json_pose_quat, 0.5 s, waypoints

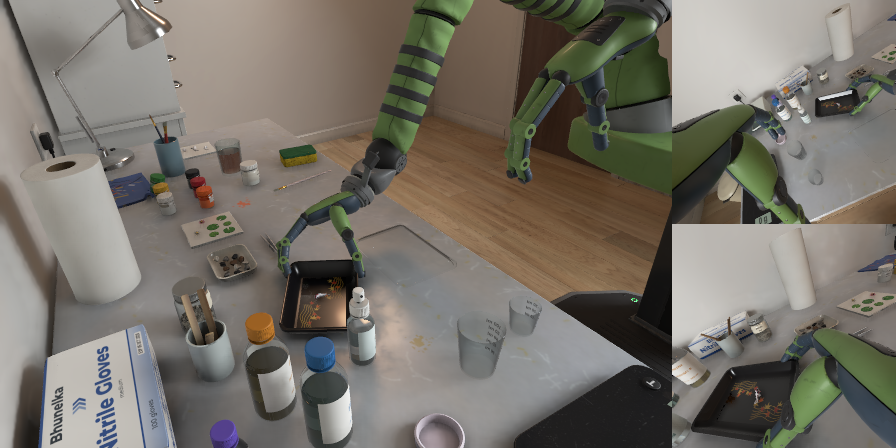R 818 -180 20, 44 65 -62, 83 -56 -1, 107, tips 15 -24 142, 23 99 144, 6 98 144. L 598 72 252, 0 0 -100, -100 0 0, 118, tips 15 27 141, 23 -110 144, 6 -110 144. Camera 1056 405 464, -37 -79 -49, -88 46 -8
{"right": {"position": [0.818, -0.180, 0.020], "rotation": [0.207, -0.795, -0.421, -0.384], "gripper": 0.107, "thumb": [0.015, -0.024, 0.142], "index": [0.023, 0.099, 0.144], "middle": [0.006, 0.098, 0.144]}, "left": {"position": [0.598, 0.072, 0.252], "rotation": [0.000, 0.707, -0.707, -0.001], "gripper": 0.118, "thumb": [0.015, 0.027, 0.141], "index": [0.023, -0.110, 0.144], "middle": [0.006, -0.110, 0.144]}}

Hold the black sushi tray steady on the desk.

{"right": {"position": [0.837, -0.182, 0.021], "rotation": [0.272, -0.707, -0.555, -0.344], "gripper": 0.106, "thumb": [0.015, -0.023, 0.143], "index": [0.024, 0.098, 0.144], "middle": [0.006, 0.097, 0.144]}, "left": {"position": [0.598, 0.071, 0.252]}}
